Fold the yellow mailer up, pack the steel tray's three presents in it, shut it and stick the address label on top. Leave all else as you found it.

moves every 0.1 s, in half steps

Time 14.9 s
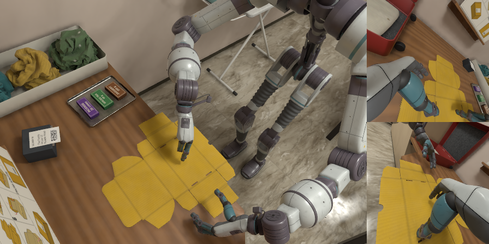C555 R529767408497600498498498400068t522498653i522618655m509555593e528728547 L549760341450537578566457562100t521502654i530382655m505382654e687740382

R514532498 L486500486531488513500
R504528499498502502500 L486500488530488511500
R503514504490500512500 L491498493519492507500
R507504507481500521500
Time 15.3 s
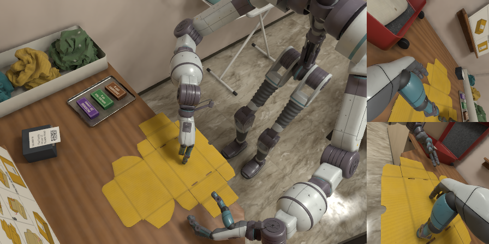C555 R532773407497600497494497400068t522498653i522618655m509555593e531731548 L546758338441514580565449557100t521502654i530382655m505382654e682743385

R510498511476500528500
R512500510475498531500
R512502508473498531500
R510504509474498529500 L495502505
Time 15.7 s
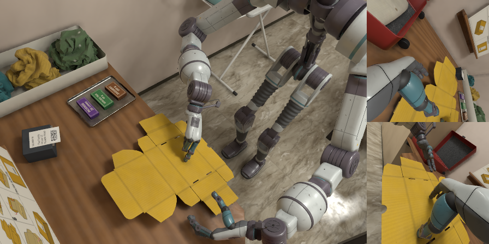C555 R533771408479596483496481402068t521498653i522618655m509555593e538736558 L546758338441513579565449557100t521502654i530382655m505382654e682743386

R505504507485500519500e526514532 L475504531
R500504502493500507500e508504513 L451504559
L439506573
L438506575
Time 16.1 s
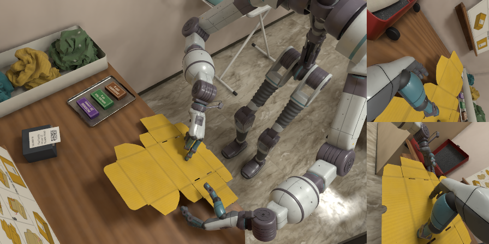C555 R534771409469591474498472404069t521497653i522618655m509555593e541738562 L538759349441514579565449557100t521502654i530382655m505382654e679746389

Rt501500500 L439502575
R496504501500500498500i500500499 L444502568
R493504497508500488500 L464504542
R489504494519498479500 L488504514
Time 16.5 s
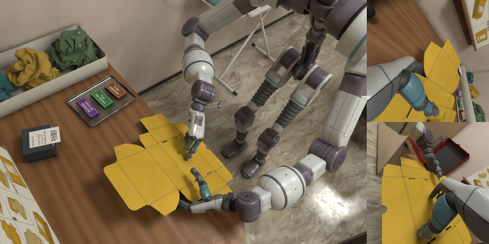C555 R534772409472593476497475403068t521498653i522618654m509555593e540737560 L527760363441514579565449557100t521502654i530382655m505382654e674749395

R484502488526494475500 L502504500
R482502489532488474500t501500500
R476504490537480478500t500500501 L502502500
R474508490537472480500t499500500i500501501 Li501501500
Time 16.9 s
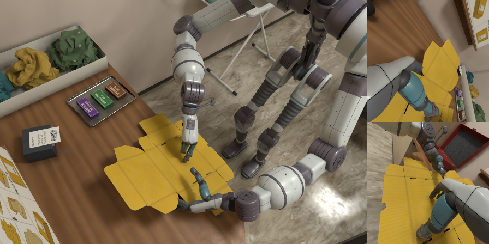C555 R531771407489599495504495400068t522497653i521618654m509555593e528727549 L527760363441513579565449557100t521502654i529381655m505382654e674749395

R474512490530466483500 L502502498
R476516490520464488500
R478518491513462494500 Li501502500
R479516493510460498500 Li502502500
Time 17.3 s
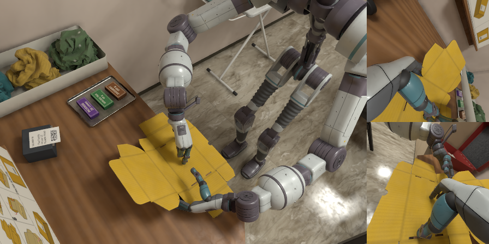C555 R526772406497600505530506405068t521498653i520617655m509555593e521720539 L527761363441513579564448557100t521502654i529381654m505382654e675749395

R481516493506460499500 Li502502500
R483518493502462500500 L500496502496500501500
R485522494497464496500i502501500 L514480512488504500500i501502501
R487526496495468493500 L526462522479508497500
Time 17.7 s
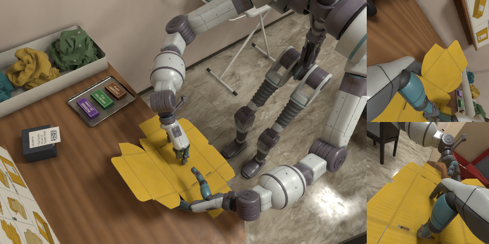C555 R522773404498600501555502416068t521498653i520618655m509555593e520718534 L529759363441516579565450558100t521502654i530381654m505382654e677749395

R493522497497480496500 L519470519484506499500i501503501
Rt499501500i503501500 L508488509
Li501503501
R498520500t497502500
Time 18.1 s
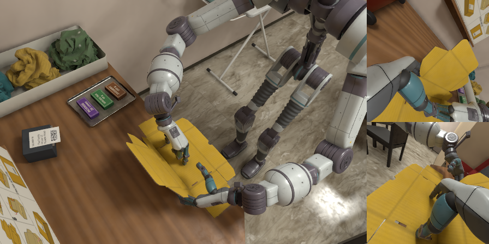C555 R522773403500600499561499421070t524496653i521619655m509555593e520718532 L532756366443521579565454560100t521502654i530381655m505382654e681749394

Rt496502500 L496500501498504500500i501503500
R501520504495496509500t495502500i501499500 L509500507487508506500
R503522508488496516500t494502500i501498500 L521500515476512514500
R506522509485498521500t494503500 L529500517471514519500
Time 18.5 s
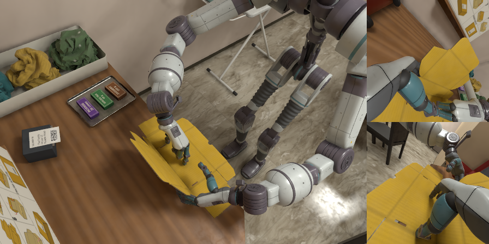C555 R522773403495600496562500421070t524497653i522620654m509555593e520719535 L534756367445525580570462560100t521502654i531382654m505382654e683749394

R504524510483498521500t494503500i501497500 L529500517469516519500
R503524508483498521500t495503501 L527504514468516517500
R503524506483498521500i501496501 L524506510470516517500i499502501
R503524506485498521500 L519508507473516519500
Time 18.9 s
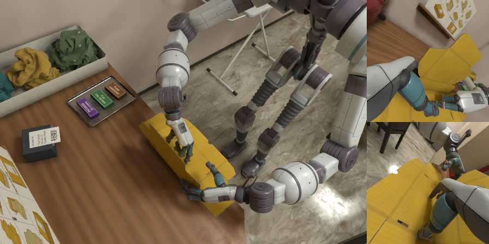C555 R523773404480596484561499421070t519497653i522620653m509555593e522721543 L541756370450536579581486558100t521502654i531382654m505382654e689750396

R501524506485496521500t499504500i501495501 L517508503473518519500
R501524506485498521500i501495502 L514510502472518517500
R501524506486498523500t501504500i502495502 L514508502470518517500
R501524506486498523500t502504501i502494502 L512506500470518515500
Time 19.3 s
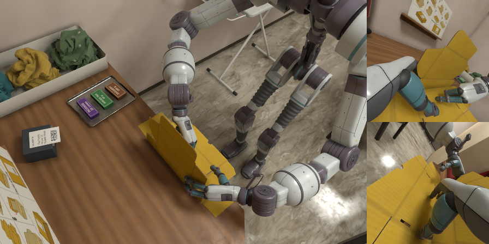C555 R524773405466590472562499421070t517497653i520620654m509555593e525723551 L545758371454546576588509547100t521502654i530382655m505382654e690751397

R501524506486500523500t503504501 L512504498470518513500
R501524504488500522500t504504501 L512502496469518511500
R503524504487500520500t505503501i503493502 L512504496469518511500i500503500
R503522504487500520500t506503501i504493502 L510502496469520509500
